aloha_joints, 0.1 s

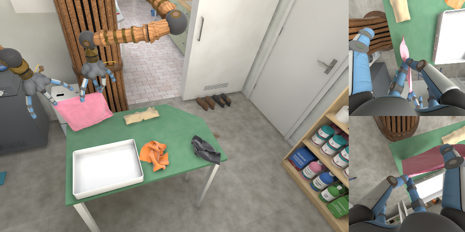R joints 84 70 -124 129 64 -65 21, 419 -261 1102, 0 29 -96, 87 47 14, 0, tips 0 -7 180, 115 0 177, 0 9 183, -115 0 177. L joints 24 75 -114 124 63 -80 -36, 419 -18 1146, 0 0 -100, 78 63 0, 0, tips 0 8 181, 115 0 177, 1 -6 182, -115 0 177. Torso joints 675. Base. Camera 1378 15 1860, -64 30 -70, 34 94 9
[0.427, 1.307, -1.985, 2.168, 1.108, -1.394, -0.622, 0.00, 0.000, 0.008, 0.181, 0.115, 0.000, 0.177, 0.001, -0.006, 0.182, -0.115, 0.000, 0.177, 1.472, 1.218, -2.158, 2.243, 1.112, -1.143, 0.369, 0.00, 0.000, -0.007, 0.180, 0.115, 0.000, 0.177, 0.000, 0.009, 0.183, -0.115, 0.000, 0.177, 0.675, 0.000, 0.000, 0.000]

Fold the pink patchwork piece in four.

[0.415, 1.300, -2.005, 2.157, 1.093, -1.379, -0.663, 0.00, 0.000, -0.013, 0.168, 0.115, 0.000, 0.177, 0.000, 0.023, 0.165, -0.116, 0.000, 0.177, 1.415, 1.239, -2.153, 2.293, 1.027, -1.244, 0.492, 0.00, 0.000, 0.012, 0.168, 0.116, 0.000, 0.177, 0.000, -0.023, 0.165, -0.116, 0.000, 0.177, 0.675, 0.000, 0.000, 0.000]
